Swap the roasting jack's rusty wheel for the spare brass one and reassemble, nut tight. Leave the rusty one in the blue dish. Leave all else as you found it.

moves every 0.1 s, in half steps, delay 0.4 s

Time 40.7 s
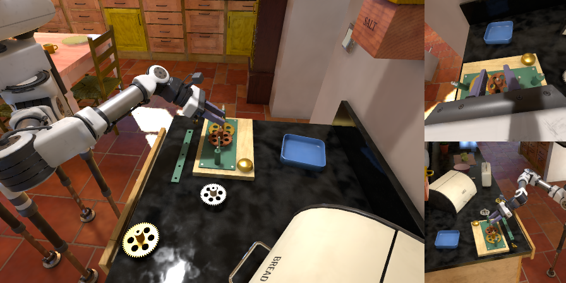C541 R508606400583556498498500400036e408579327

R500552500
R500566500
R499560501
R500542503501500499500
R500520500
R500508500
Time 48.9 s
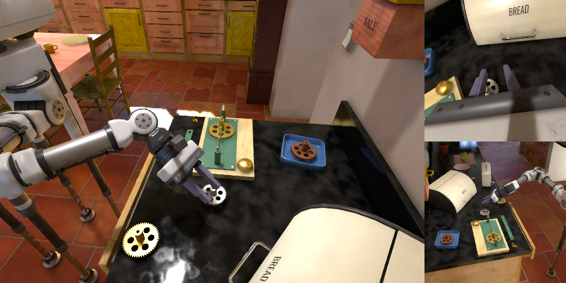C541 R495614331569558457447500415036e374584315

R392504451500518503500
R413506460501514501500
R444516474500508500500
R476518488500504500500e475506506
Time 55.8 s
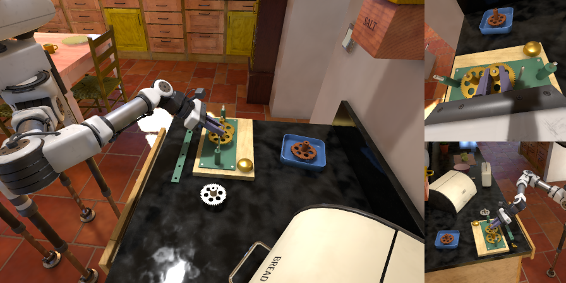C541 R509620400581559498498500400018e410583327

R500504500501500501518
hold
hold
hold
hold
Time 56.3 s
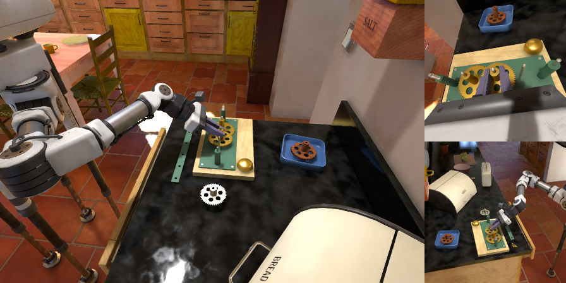C541 R509620400581558498498500400018e410584327

hold
R500492500
R500480500e496480501
R500456497
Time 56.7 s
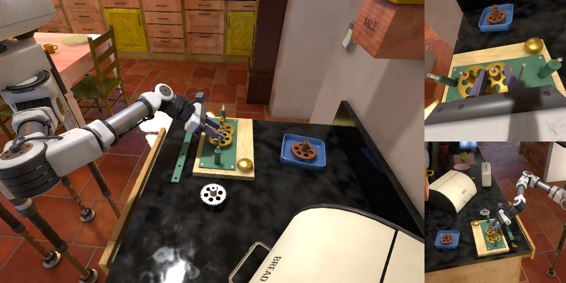C541 R509621400581559498498500400036e410584327

R500430497
R490430479500504500500
R474452447499510501500
R460482414499516501500
R456504399500520500500e420502465
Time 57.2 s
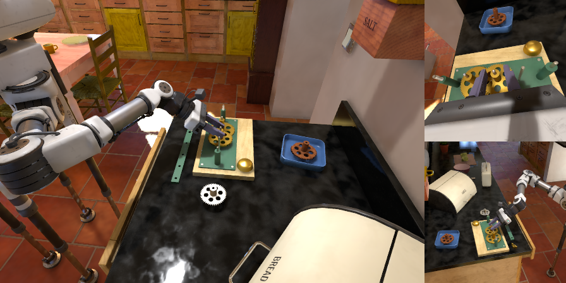C541 R509615400581559499498501400036e408579327

R461516390500522500500e420508467
R471520386500524503500e427512471
R488520383500524503500e440516478
R504522384500524500500e456516485
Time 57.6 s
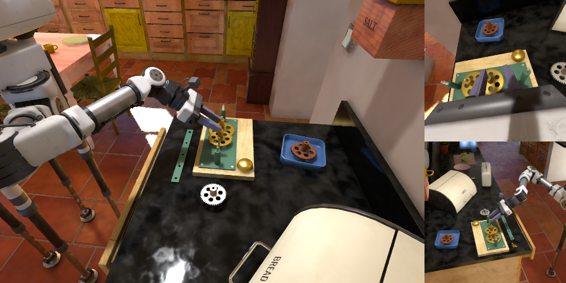C541 R503607388580559492490500400036e396576322

R517522388500522500500
R521518395500520500500
R518520415499516501500
R512522447500510500500
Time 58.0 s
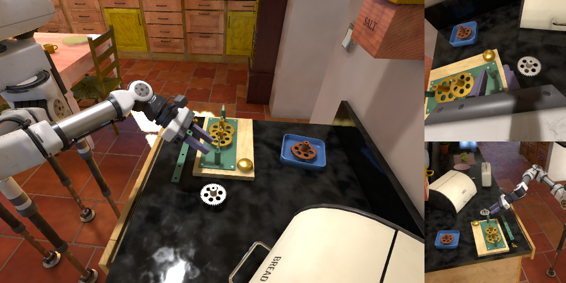C541 R498610369578560481476500403036e386578318

R507520479
R501512493500502500500
R500502500
hold
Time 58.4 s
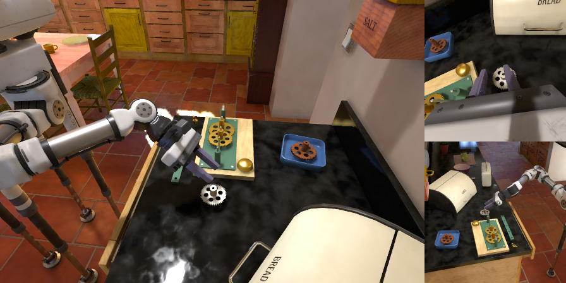C541 R502615346574560470462500407036e381582316

hold
hold
R500508500
R500518500
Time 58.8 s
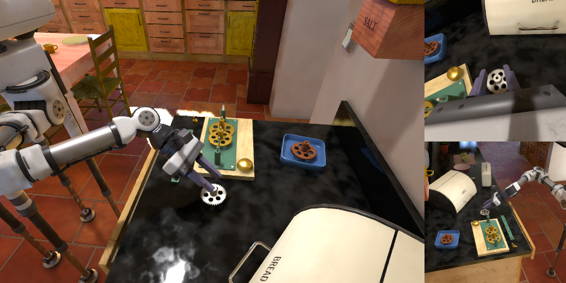C541 R502617344574560469461500408036e381583316

R500532503
R500540503
R499536501
R500526500e503508500
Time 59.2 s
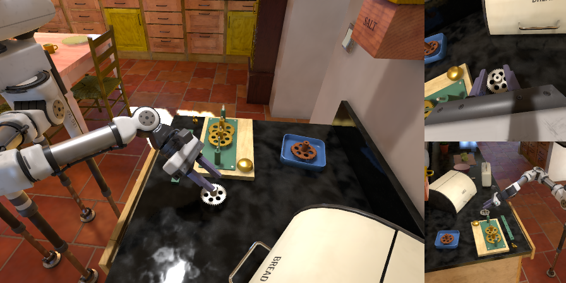C541 R502618345574560469461500408036e381584316

hold
R500504500
hold
R500500500500500500464
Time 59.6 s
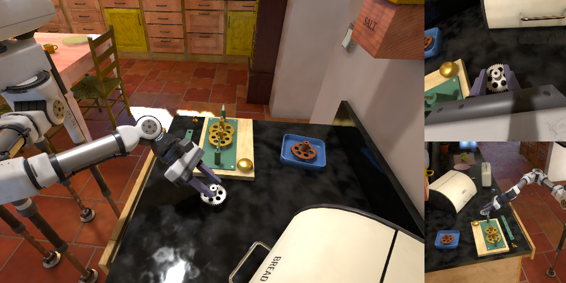C541 R502625345574560469461500408036e382588315

R500500500
hold
hold
hold
hold
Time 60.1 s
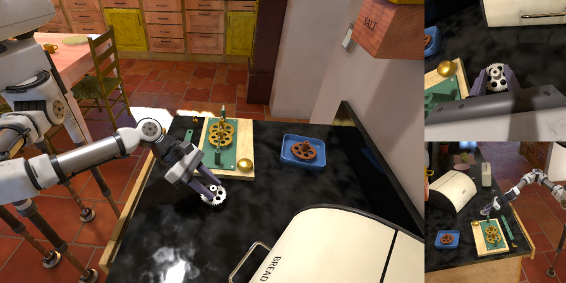C541 R502626345574560469461500408036e382588315

hold
hold
hold
hold
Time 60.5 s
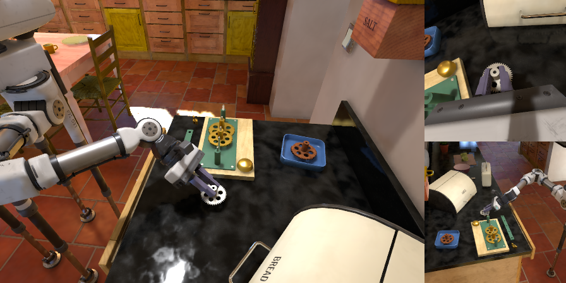C541 R502626345574560469461500408018e382588315

R500486500
R500468500
R501436501
R500414506
R503404523500496500500
R505412544500490500500e509448514
R508432575500484500500
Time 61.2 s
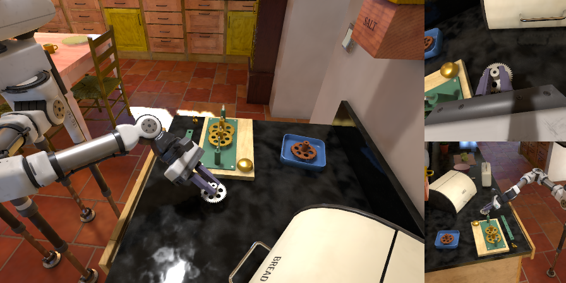C541 R502620345573560469461500408018e382585316

R510454596499480499500
R513474616499478499500
R513484619499476499500
R512490617500476500500
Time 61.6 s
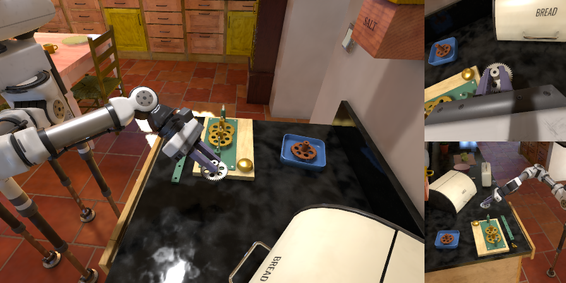C541 R503603353575561474467500406018e384575318

R509494606501480499500
R507506576501486499500e537496516
R505516541500492500500e520500508
R502514513500496500500e506500503
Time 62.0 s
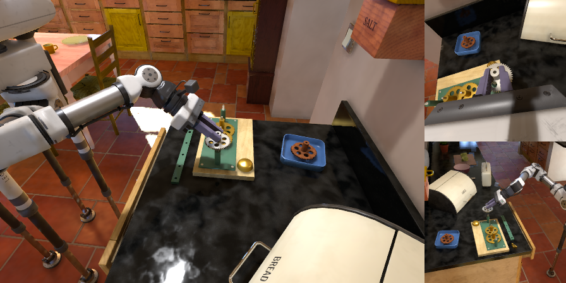C541 R506599377579560485482500402018e394572322

Re500500500
hold
hold
R500500500
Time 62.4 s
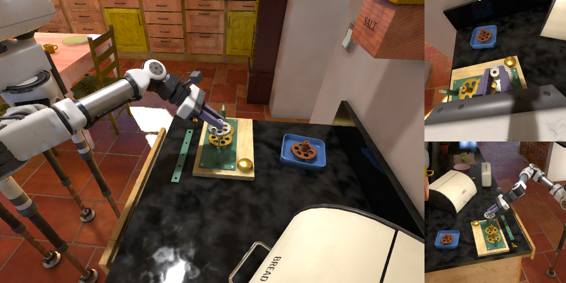C541 R507601387579560491489500401018e400572325

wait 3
R500504500
R500512500
R500520500
R500526500
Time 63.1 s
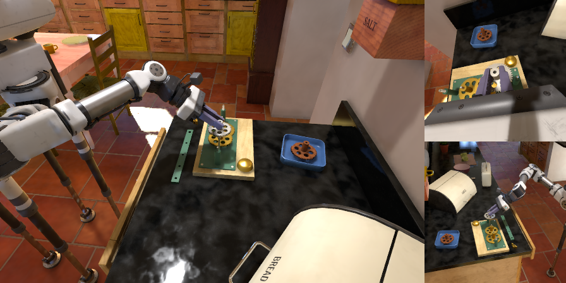C541 R507601387580560491489500401018e400572325

R497538500
R499548501
R497556500
R500554500
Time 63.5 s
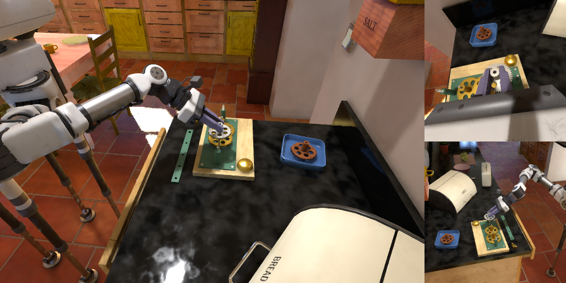C541 R507605387580560491489500401018e400574324

R499544499
R499530501
R499514501
hold
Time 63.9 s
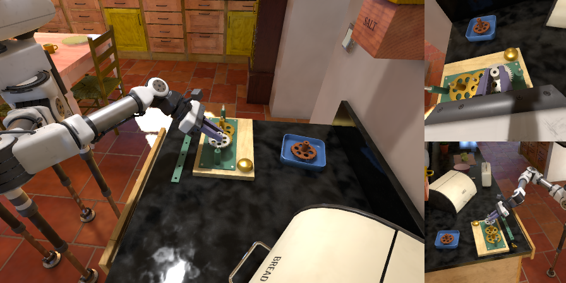C541 R507615387580560491489500401018e401579323

hold
R500504500501500501518
hold
hold
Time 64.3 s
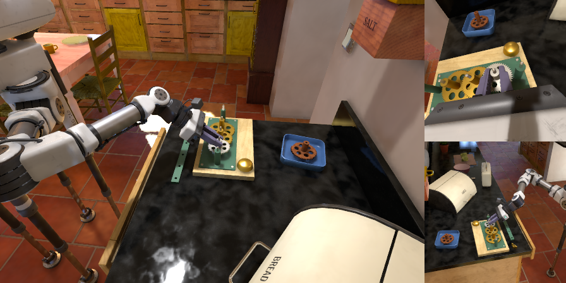C541 R507619387580559491489500401018e402582323

R500500500
hold
hold
R500492500
R500478500
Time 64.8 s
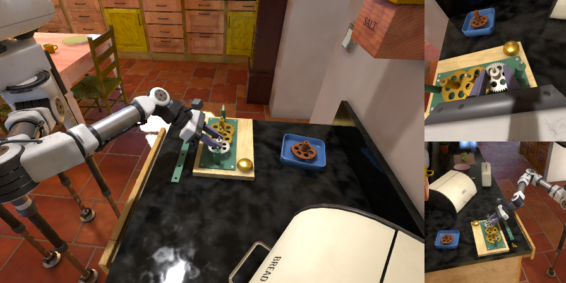C541 R507620387580560491489500401036e402582323

R499460499499498501500
R497442500497494503500e487460504
R493446502493486507500
R485470504489478511500
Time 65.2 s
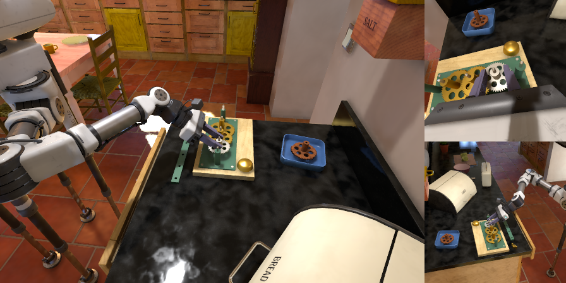C541 R507619387580560492489501401036e402582323

R479496507486470517500
R477510506485468519500
R477514506485466519500
R476514505486466517500
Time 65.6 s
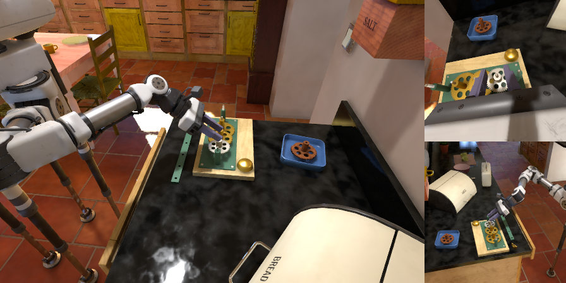C541 R506610387578562494493498400036e399575323

R475514506486466517500
R476514505485468519500
R476514505485468519500
R476514505485468519500
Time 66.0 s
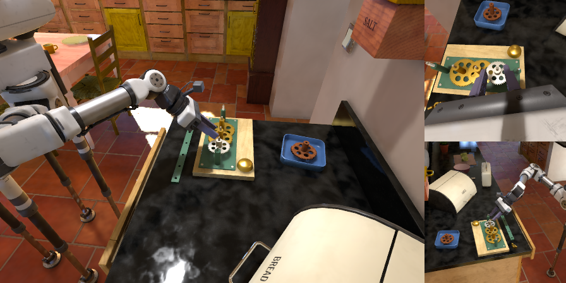C541 R501611389570572504519488403036e395572323

R473514505485468519500
R475514503485468519500
R475514503486466517500
R475514503488466519500
